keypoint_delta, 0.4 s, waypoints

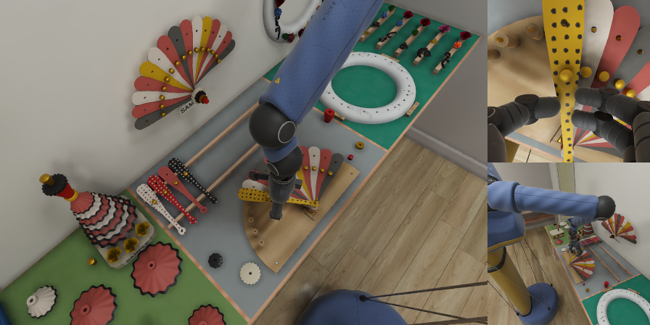R 52 759 319, 1 100 8, 26 -8 96, 13, tips 0 -21 159, 15 16 160, -15 14 160. Base. Camera 1590, -6 86 51, 100 8 0

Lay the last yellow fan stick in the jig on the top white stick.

R500518501504500513497502487t500503499i500497499m500499499 B500500500
